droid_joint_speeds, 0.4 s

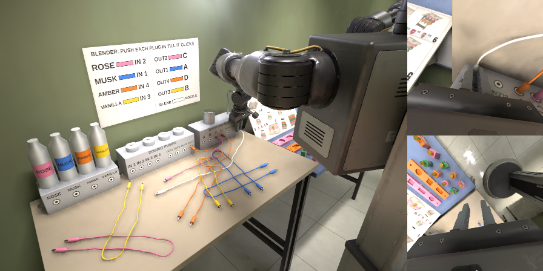R joints 115 25 -106 138 -70 12 -70, 371 -170 249, 0 0 -100, -100 -2 0, 26. L joints 87 6 -124 57 -46 3 -3, 697 129 48, 30 -6 -95, -46 86 -20, 12. Torso joints 796. Camera -393 518 590, 88 -16 -45, -19 -98 -2

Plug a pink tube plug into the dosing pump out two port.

[0.01, 0.00, 0.01, 0.04, 0.00, -0.01, 0.03, 0.76, 0.10, 0.09, 0.07, 0.29, -0.08, -0.12, 0.11, 0.77, 0.000]
